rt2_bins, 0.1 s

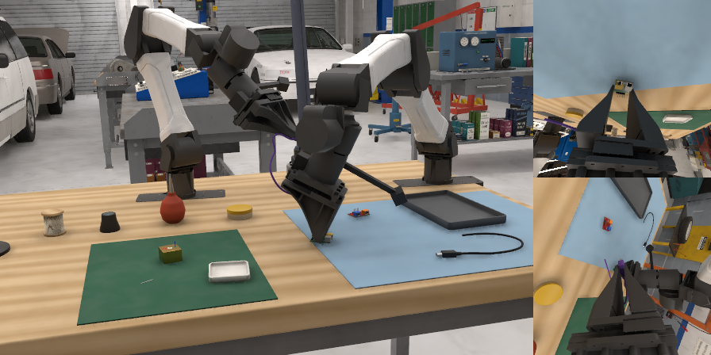R 264 -62 160, 43 60 -68, 37 57 73, 8. L 427 -44 14, -15 -39 -91, 93 -36 0, 26. Camera 1370 -214 341, -97 8 -23, 9 100 -3

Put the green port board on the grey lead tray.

0 128 128 128 128 128 128 242 128 128 128 128 128 128 182
